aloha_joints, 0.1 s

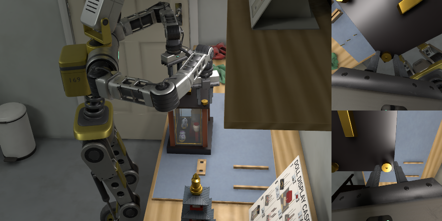R joints 96 45 -87 102 -84 96 147, 442 -184 270, 0 0 -100, 100 1 0, 36. L joints 99 25 -88 114 100 -92 -148, 348 41 269, 0 0 -100, -84 -54 0, 36. Torso joints 466. Base. Camera 217 -1663 1186, 4 84 -54, 99 -8 -6
[1.736, 0.432, -1.540, 1.987, 1.747, -1.601, -2.582, 0.32, 1.676, 0.777, -1.513, 1.784, -1.467, 1.682, 2.572, 0.33, 0.466, 0.000, 0.000, 0.000]

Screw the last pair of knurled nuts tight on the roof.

[1.745, 0.433, -1.531, 1.984, 1.759, -1.609, -2.574, 0.32, 1.685, 0.776, -1.508, 1.783, -1.458, 1.692, 2.565, 0.33, 0.466, 0.000, 0.000, 0.000]
